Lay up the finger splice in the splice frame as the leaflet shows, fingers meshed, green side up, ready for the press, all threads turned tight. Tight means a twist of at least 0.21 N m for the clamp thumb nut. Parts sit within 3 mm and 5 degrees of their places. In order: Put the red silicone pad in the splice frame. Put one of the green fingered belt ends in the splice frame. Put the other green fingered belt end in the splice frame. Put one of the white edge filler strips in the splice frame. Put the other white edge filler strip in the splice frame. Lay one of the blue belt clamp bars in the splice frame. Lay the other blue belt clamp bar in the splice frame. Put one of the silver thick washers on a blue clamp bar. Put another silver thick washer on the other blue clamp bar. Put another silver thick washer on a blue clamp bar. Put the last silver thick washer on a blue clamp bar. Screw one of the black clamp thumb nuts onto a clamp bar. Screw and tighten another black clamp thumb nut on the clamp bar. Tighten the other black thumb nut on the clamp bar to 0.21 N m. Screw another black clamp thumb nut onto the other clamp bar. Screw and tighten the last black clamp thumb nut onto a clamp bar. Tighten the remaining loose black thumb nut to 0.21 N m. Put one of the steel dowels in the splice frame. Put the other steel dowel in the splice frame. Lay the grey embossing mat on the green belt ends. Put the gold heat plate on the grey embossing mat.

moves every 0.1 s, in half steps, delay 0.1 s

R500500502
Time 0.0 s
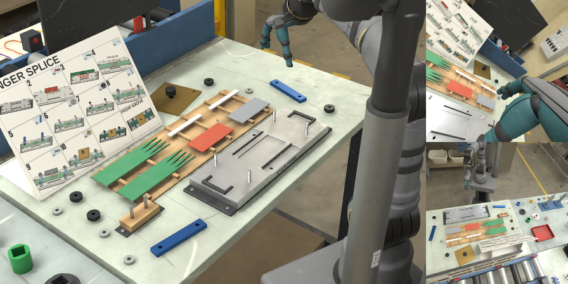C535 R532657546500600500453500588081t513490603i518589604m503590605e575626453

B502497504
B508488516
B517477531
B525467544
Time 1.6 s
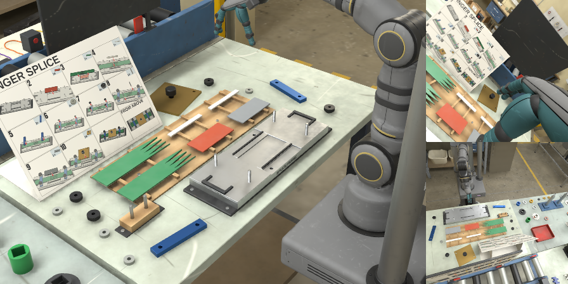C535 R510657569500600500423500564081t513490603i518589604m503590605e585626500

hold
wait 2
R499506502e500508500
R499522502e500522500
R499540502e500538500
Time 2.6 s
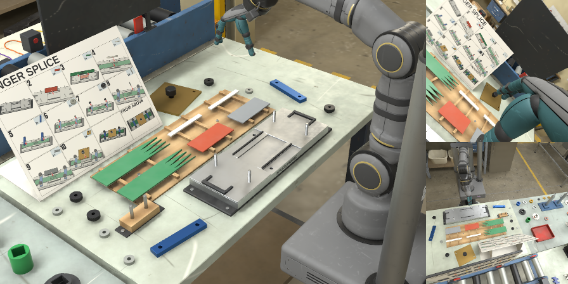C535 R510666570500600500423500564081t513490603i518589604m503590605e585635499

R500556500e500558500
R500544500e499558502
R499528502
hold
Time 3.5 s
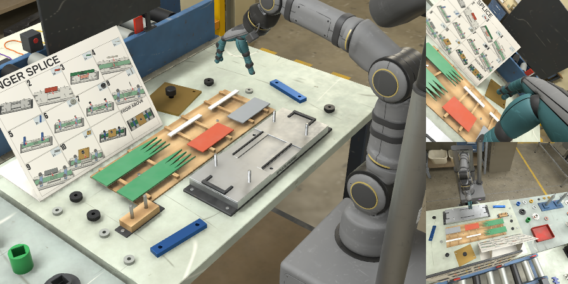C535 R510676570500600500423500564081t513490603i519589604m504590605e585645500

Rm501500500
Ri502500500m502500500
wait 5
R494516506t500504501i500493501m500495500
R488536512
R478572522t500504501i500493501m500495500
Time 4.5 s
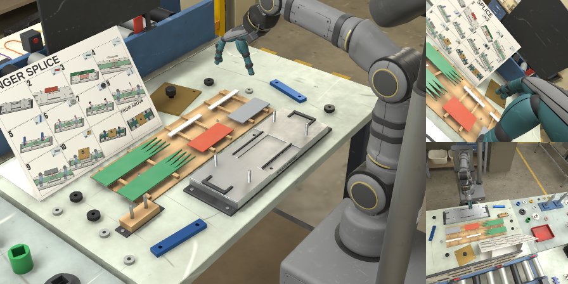C535 R509678570500600500423500564080t513493604i520583605m505586605e584645500

R466602529t500506500m500495500
R460628536i500498500m500495500
R453642539t500510501i500496500m500496500
R452650541t500501500i500500499m500498500
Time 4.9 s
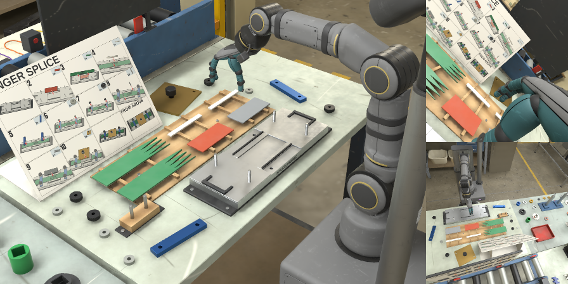C535 R505693575500600500423500564070t513498604i520580606m505581605e582645503

R452652541i500501500
R455650540
R460644536
R471618529
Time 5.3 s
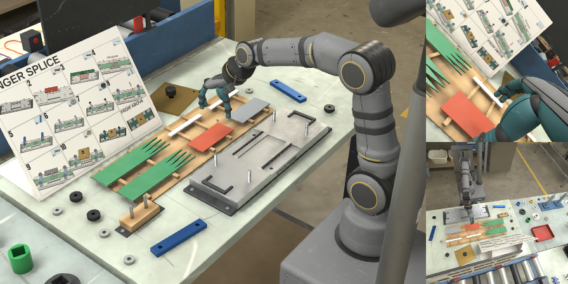C535 R497716581500600500423501564069t513499605i520580606m505580605e572647511

R483588517
R492552509
hold
hold
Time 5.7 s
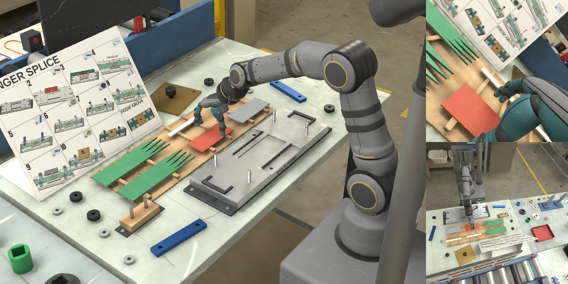C535 R494730584500600500423500564069t513499605i520580606m505580605e565650518

hold
hold
R498506503
R499512506
R498524508
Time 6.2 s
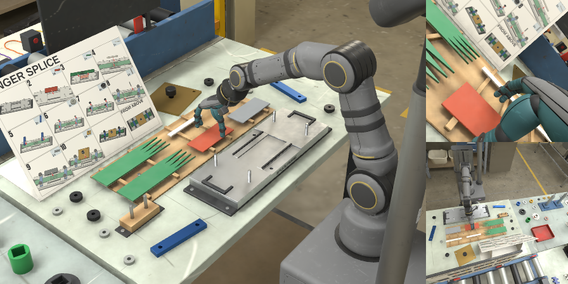C535 R494731584500600500423500564069t513499605i520580606m505580605e565651519

R500534507t500503500i500498500m500497500
R500536504t500505500i500496500m500495500
R499530502m500495500
Rt500505500i500496500m500495500
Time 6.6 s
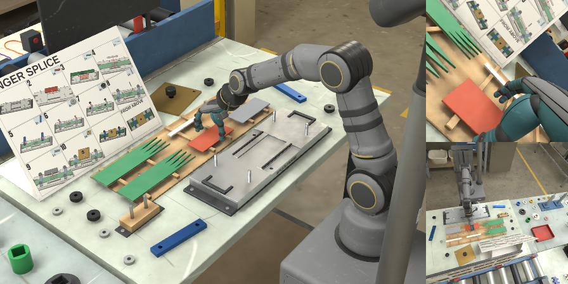C535 R494735585500600500423500564064t513501605i520578606m505577605e564651521

Rt500505500i500496500m500495500
Rt500505500i500496500m500495500
Rt499500500i500496500m501500500
Rt500499500i500496500
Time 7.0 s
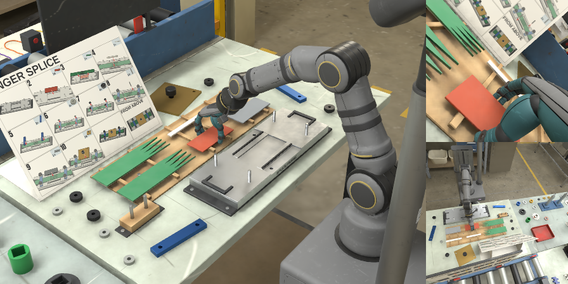C535 R494737585500600500423500564055t513505605i520573606m505573605e563652521

Rt500503500i500501500m500499500
R502498501t501509500i500499500m500496500
R502488501
R503474499i500497500
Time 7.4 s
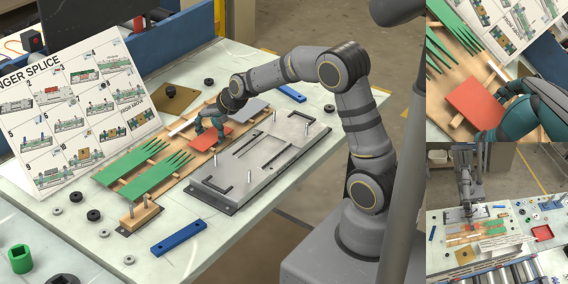C535 R494737585500600500423500564055t513506604i520573606m506573605e563652521

R514464492501500498500t500507500m500495499
R535462481504500498500
R568462461505500496500
R598464445509500493500
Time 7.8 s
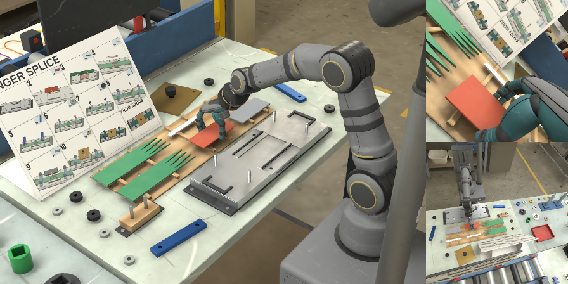C535 R496733584501600501423500564054t513507605i520573606m506572605e566650518

R623468431510500492500
R631474425510500492500
R622486429508500491500
R605498442507500492500
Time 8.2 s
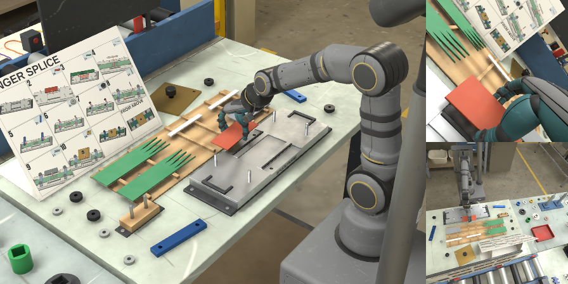C535 R513728574504600506423499564054t513506605i520573606m506572605e580645505

R573512460504500493500
R544518477
R520516491
hold
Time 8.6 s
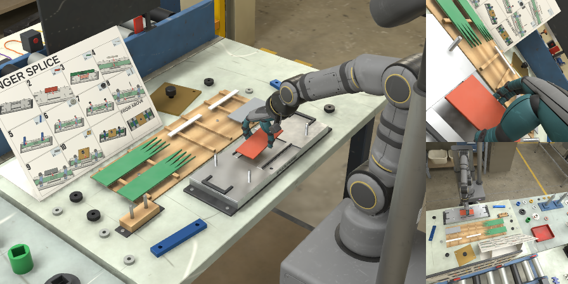C535 R527729566507599509423499564054t513506605i520573606m506572605e590645494

hold
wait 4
R499500502
hold
R498500503
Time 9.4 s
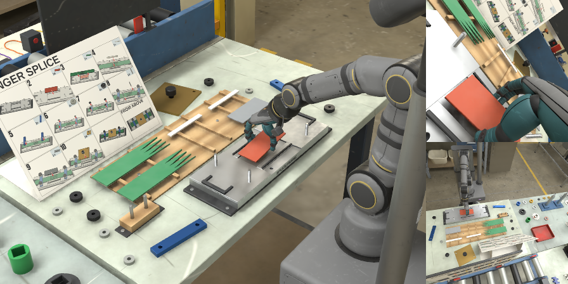C535 R527729566508599509423500564054t513506605i520573606m506572605e590645494

hold
hold
hold
hold
R501504498501500498500
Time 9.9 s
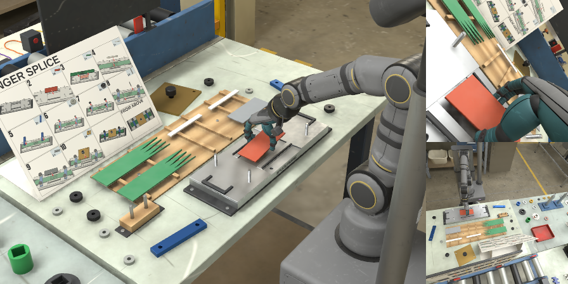C535 R527729566508599509423500564054t513506605i520573606m506572605e590645494

R504508498504500498500
R503514499
R502514501
R500512500
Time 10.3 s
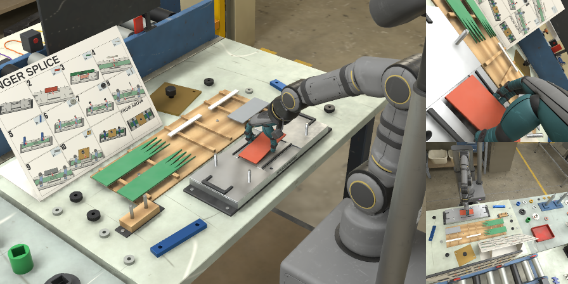C535 R527731565509599510423500564054t513506605i520573606m506572605e590645494

Rt500505500m500497500
Rt500502500i500499500m500499500
Rt500499500i500501500m500501500
Rt500499500i500502500m500501500
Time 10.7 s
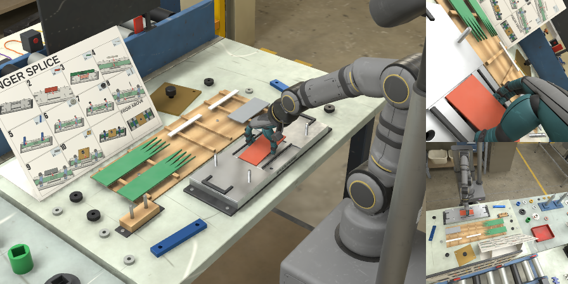C535 R527732565509599511423500564055t513506605i520573606m506573605e589645494

R499500502t500498500i500502500m500502500
Rt500498500i500503500m500503500
Rt500497500i500502500m500503500
Rt500498500
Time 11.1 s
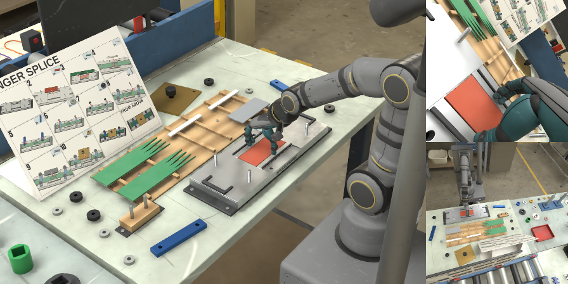C535 R527732565509599511423500564059t513504605i520576606m506575605e589645495

hold
hold
R499488502t500498500i500503500m499502500
R497478501
R485472502i500502500
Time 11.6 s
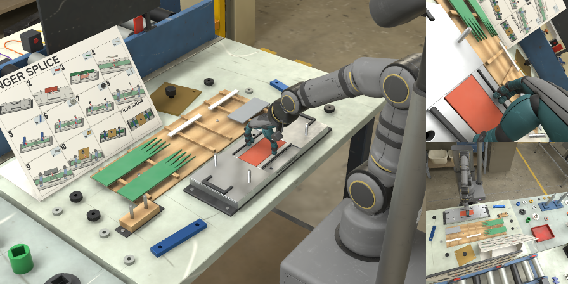C535 R527732565509599511423500564063t513502605i520577606m506577605e589645494

R465472504t500499500m500501500
R429478506497500501500
R395482507496500502500
R368488507495500504500
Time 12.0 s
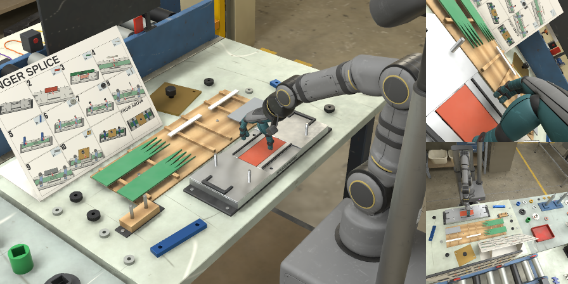C535 R523727566509599510423500564066t513500605i520579606m505579605e588645495

R353490505494500506500
R346494501494500506500
R343496494494500506500
R341498489494500506500
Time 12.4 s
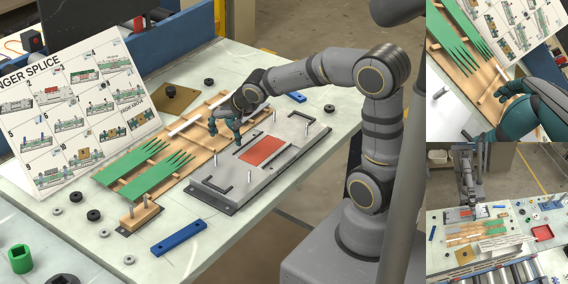C535 R498726567507600507423501564066t513500605i520579606m505579605e573646509

R342500484496498507500
R343502478495500509500
R346504473496500507500
R347506467494500506500
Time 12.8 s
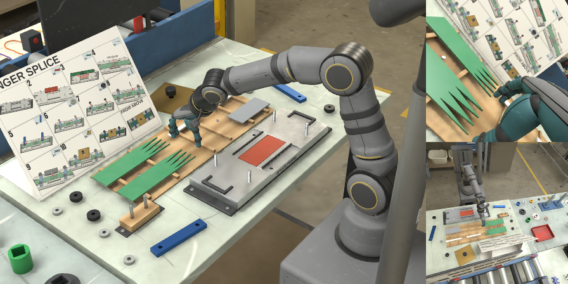C535 R476726565505600504423501564066t513500605i520579606m505579605e562651516

R352508463494500506500
R368512463
R391516467497500505500
R425520478
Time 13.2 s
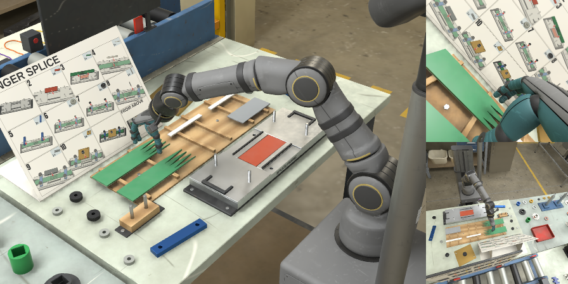C535 R450727560502600501423501564066t513500605i520579606m505579605e543664521

R456520488
R480514495
hold
hold
